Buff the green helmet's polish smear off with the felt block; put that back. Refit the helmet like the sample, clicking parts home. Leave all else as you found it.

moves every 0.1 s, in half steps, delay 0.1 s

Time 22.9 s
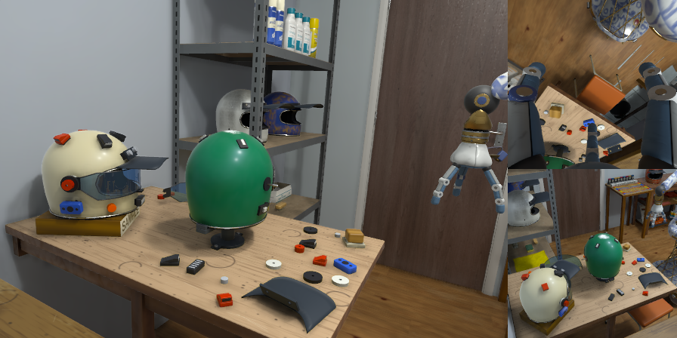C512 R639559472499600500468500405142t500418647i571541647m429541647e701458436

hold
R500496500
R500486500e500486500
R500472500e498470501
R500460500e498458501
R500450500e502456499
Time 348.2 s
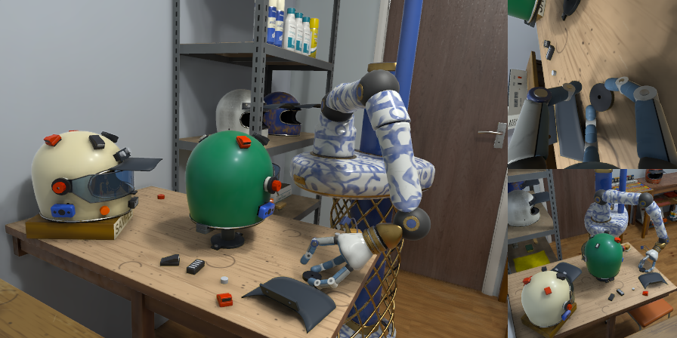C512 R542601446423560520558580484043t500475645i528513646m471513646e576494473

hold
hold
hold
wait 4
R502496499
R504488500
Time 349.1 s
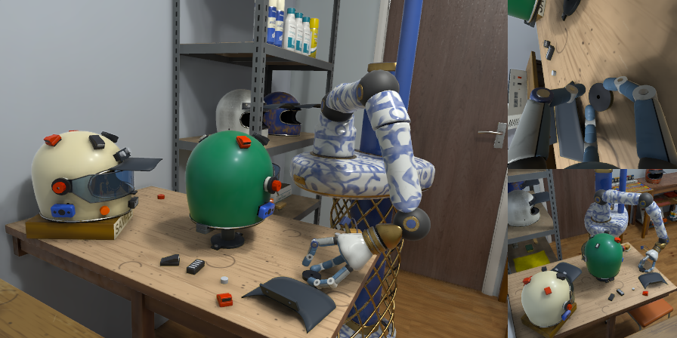C512 R542601446422560520558580484038t500480643i528511646m472512646e576494473

R511472499
R514458498
R514458496
R512468497
R506482499
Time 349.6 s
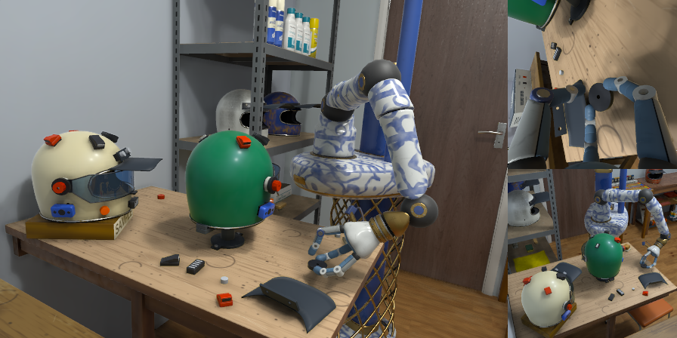C512 R545593445423560520558580484038t500480643i528511646m472512646e577488474

hold
R500498500
hold
R500498500
R495492498504494500500
R489480496510488498500
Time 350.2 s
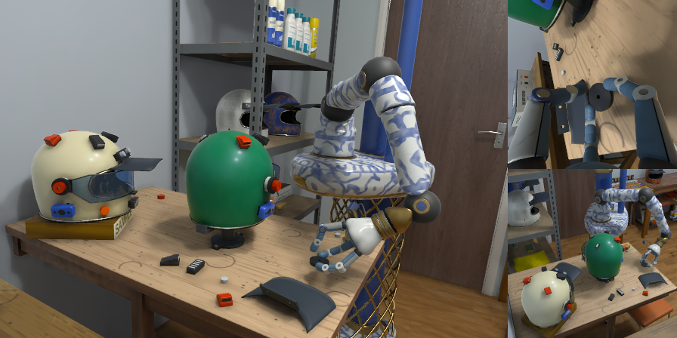C512 R546591445422560520558580485038t500480643i528511646m472512646e577486474

R481462493520476495500
R476446491529464495500
R471438490531458496500
R469434490533456495500
R467436491534456497500
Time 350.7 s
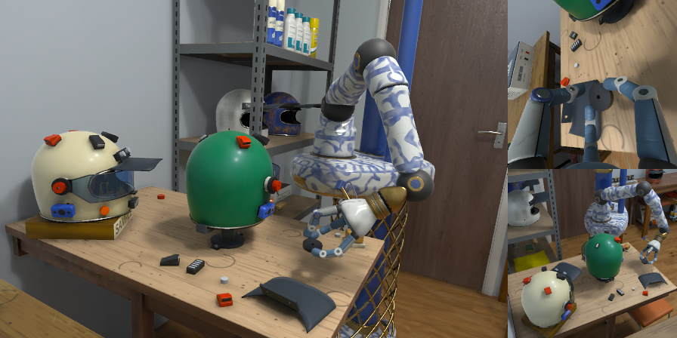C512 R540578443420559510560577520038t500480643i528511646m472512646e574476478

R468438493536456501500
R469438495537456503500
R469438495535456503500
R468442498535458503500
R469444499536458505500
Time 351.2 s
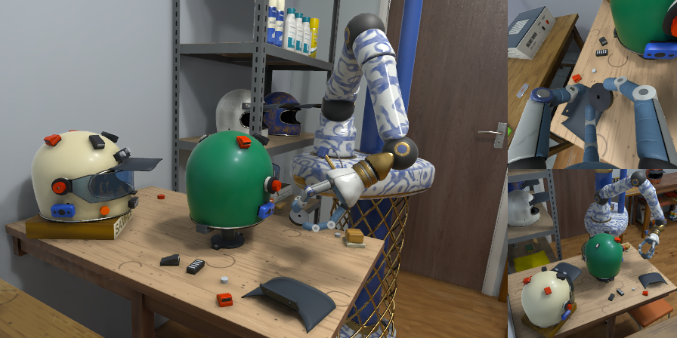C512 R531562441419558496542564565038t500480643i528511646m472512646e568460486

R467444500535456508500
R468444502536456510500
R469446504536458511500
R469448504535458512500
R468448507535458512500
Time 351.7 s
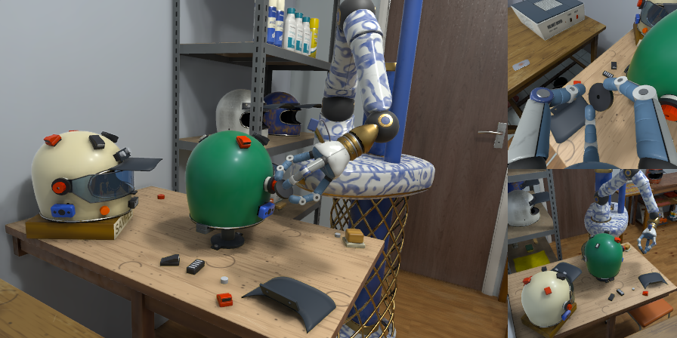C512 R522547441419555481505539592038t500480643i528511646m472512646e564447497

R469450508536458514500
R467452509535460517500
R469454508534458519500
R468454513534460519500
R469456515534460519500
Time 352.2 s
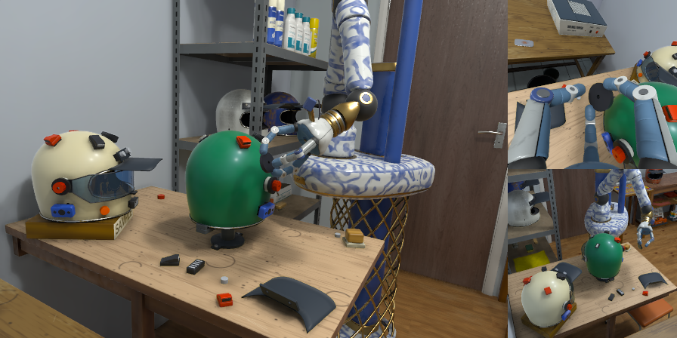C512 R514534442421551467464505593038t500480643i528511646m472512646e562437509

R467458515534460521500
R467458515533460522500
R467460518532462525500
R469462519530462526500
R467464520531462527500
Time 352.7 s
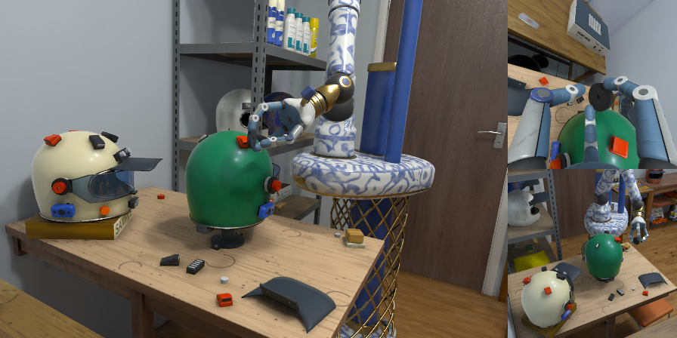C512 R505522446425546453437468571038t500480643i528511646m472512646e562430523

R466464523532462529500
R469466524532462529500
R468468526530464530500
R467470529528464531500
R467472529527464534500
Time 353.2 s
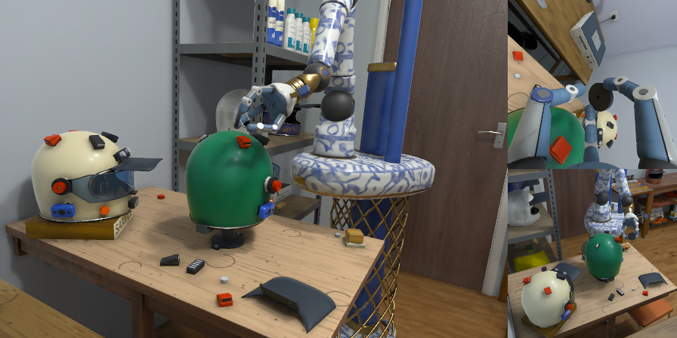C512 R497513452431542441432434533038t500480643i528511646m472512646e563425535

R467474529525464534500
R470476530526464536500
R469476532526464536500
R468478535524466537500
R469482537523466538500
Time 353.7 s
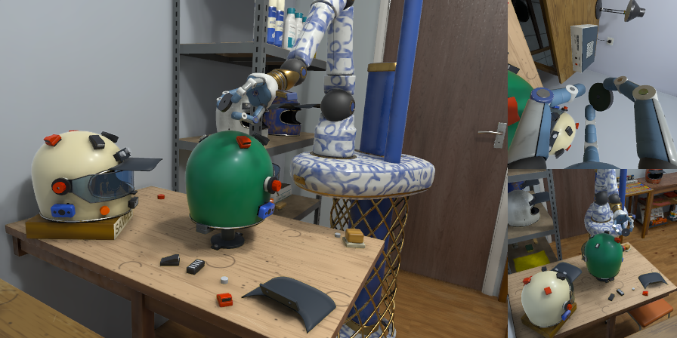C512 R488506460440536429454412494038t500480643i528511646m472512646e563423544

R469484537523466540500
R468486540522466541500
R468488540520466542500
R469492541520466542500
R468494544519468544500
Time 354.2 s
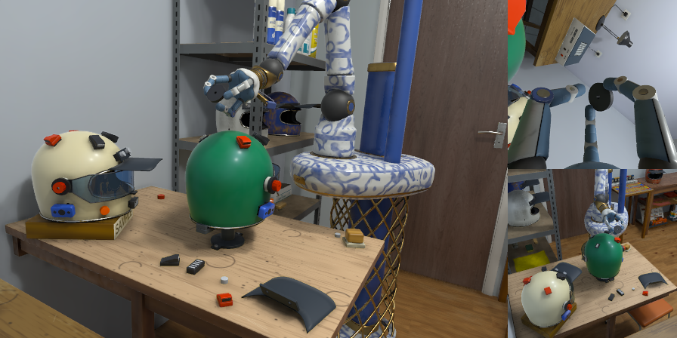C512 R480502471450531419495406467038t500480643i528511646m472512646e560423548

R468498549517468545500
R467502551515468546500
R465504552513470545500
R466506554511470546500
R467512556509470547500
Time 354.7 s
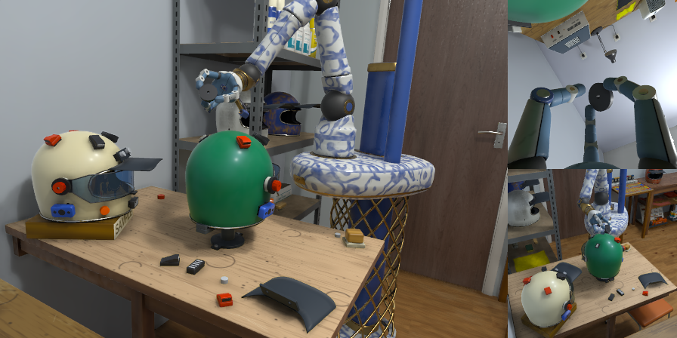C512 R471502484463525410544420460038t500480643i528511646m472512646e550426546

R469516555508472545500
R480512536505482529500
hold
hold
hold
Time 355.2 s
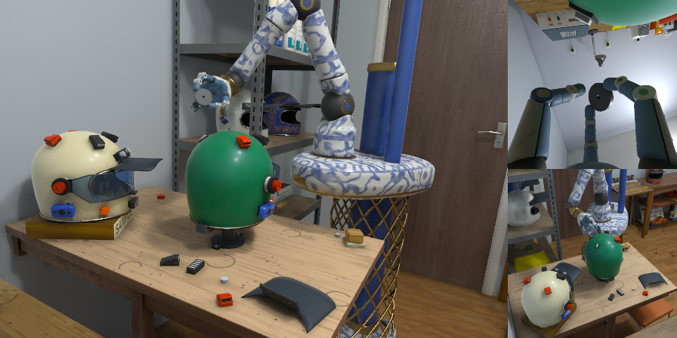C512 R467505493472521406569437465038t500480643i528511646m472512646e537431545

hold
hold
R499498498
hold
hold
R500498500
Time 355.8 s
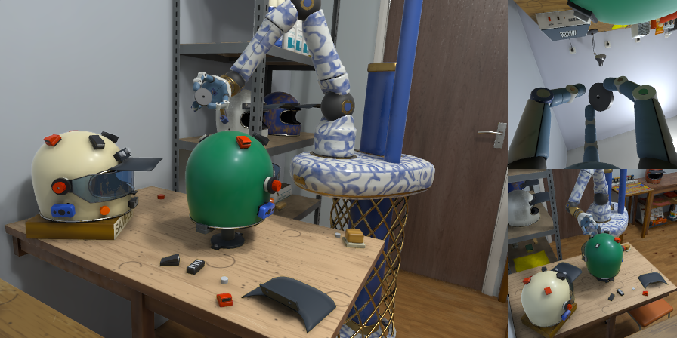C512 R466504493472521406569436465038t500480643i528511646m472512646e537431544

hold
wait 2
R486512527501488521500
R473526555504476540500
R462540569503472547500
R463548571499472549500e401570507
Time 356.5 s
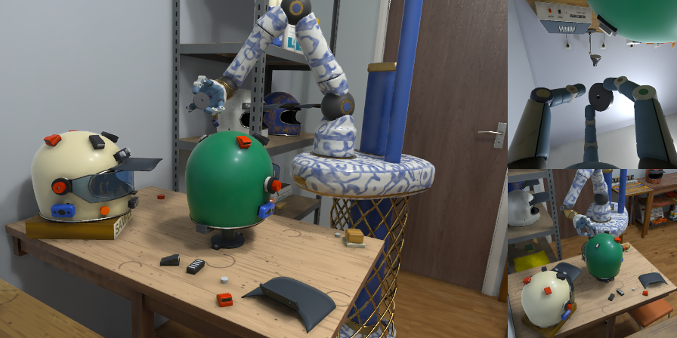C512 R463508500479518404583451473038t500480643i528511646m472512646e530434545

R467560571496472548500
R468572568495472545500e404590539
R470582563492476539500e413592568
R475592554489478534500e426596586
R481600540489482528500e440602588
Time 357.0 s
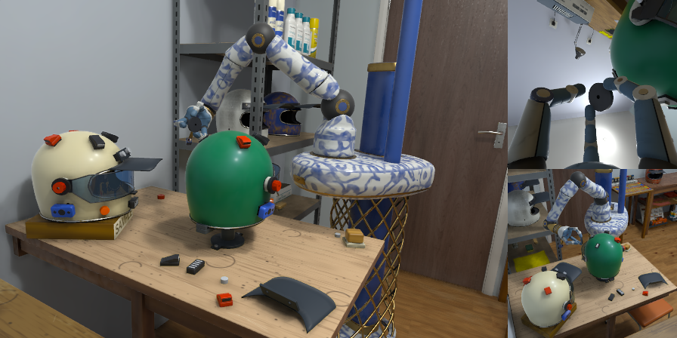C512 R455526518498509400599489497038t500480643i528511646m472512646e504456553

R485604525489486519500e453606569
R492604506491488509500e462606551
R497596493492492502500e472596535
R499572489495496498500e483572519
R502544490497498499500e490544502
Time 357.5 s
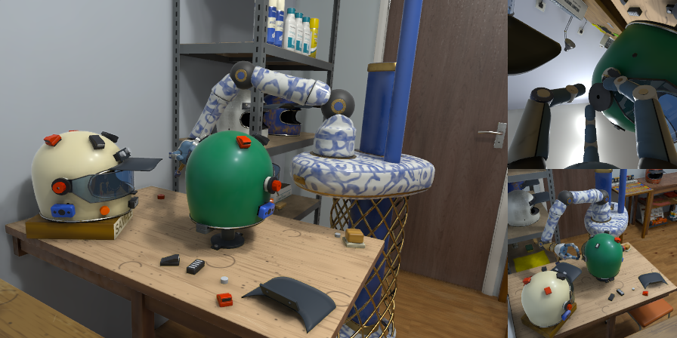C512 R452553521509499400600501509038t500480643i528511646m472512646e492485571

R503520492
R501506497
hold
hold
hold
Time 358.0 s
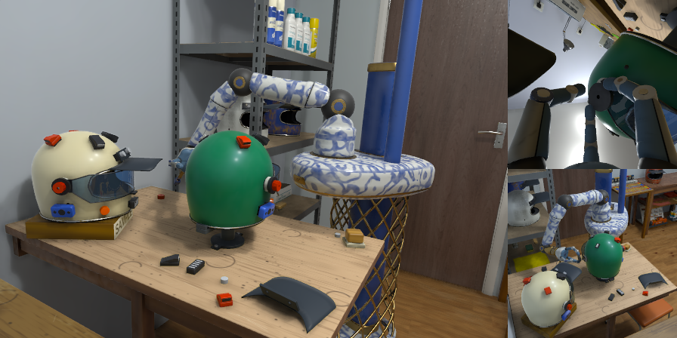C512 R452557520510499400600501510038t500480643i528511646m472512646e491491571

R498500496
R495500494499498498500
R492500488499496498500
R489500485499494498500
R488502484499494498500
R490502485499494498500
